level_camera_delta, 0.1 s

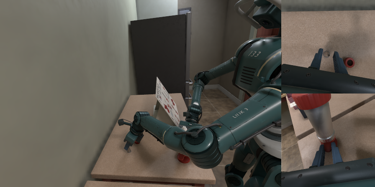R 178 510 538, -44 52 -74, -86 0 51, 19. L -116 513 575, -44 88 20, 42 0 91, 30. Base. Camera 555, -4 36 93, 100 10 0

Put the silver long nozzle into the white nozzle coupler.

R500500500500500500481 L500500500500500500470 B500500500
